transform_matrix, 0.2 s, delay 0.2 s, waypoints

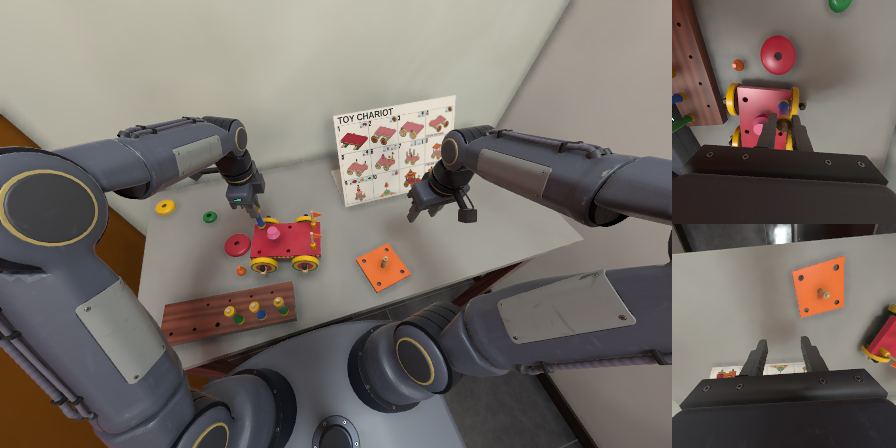R 334 -333 173, 14 1 -99, -1 100 1, 47. L 489 62 150, 0 0 -100, 97 -25 1, 20. Base. Camera 41 -22 669, 54 -17 -82, -29 -96 0
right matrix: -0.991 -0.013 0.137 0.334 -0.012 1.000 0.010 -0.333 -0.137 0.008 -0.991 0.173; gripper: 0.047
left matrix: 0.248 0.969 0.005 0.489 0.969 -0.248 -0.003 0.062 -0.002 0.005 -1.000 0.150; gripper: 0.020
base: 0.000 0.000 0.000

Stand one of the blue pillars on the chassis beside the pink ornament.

left matrix: 0.259 0.966 -0.002 0.489 0.966 -0.259 -0.003 0.063 -0.003 -0.001 -1.000 0.135; gripper: 0.000
base: 0.000 0.000 -0.001
